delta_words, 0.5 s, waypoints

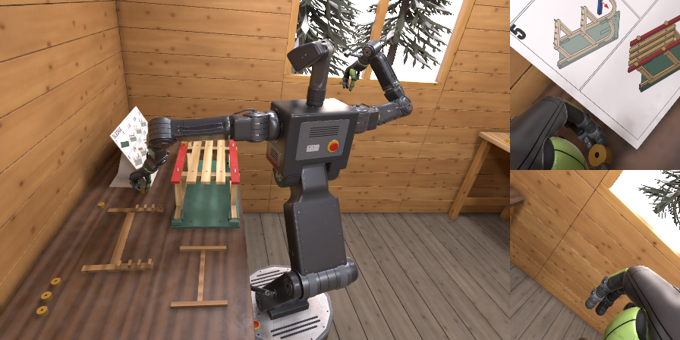R 494 352 1556, 0 100 0, -19 0 98, 34, tips 15 22 125, 24 71 126, 6 72 126, -10 40 66, -22 39 60. L -466 813 1223, 0 100 0, 97 0 -25, 19, tips 15 -28 124, 24 -61 125, 6 -64 125, -9 -40 59, -21 -39 54. Base. Camera 831, 4 48 87, 100 -7 0

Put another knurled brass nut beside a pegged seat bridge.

R open 1t500500500i500500500m500500500r500500500l500500499 L up 67 near 1 close 15t501493498i500503499m500504499r499498498l500499498 B500500500
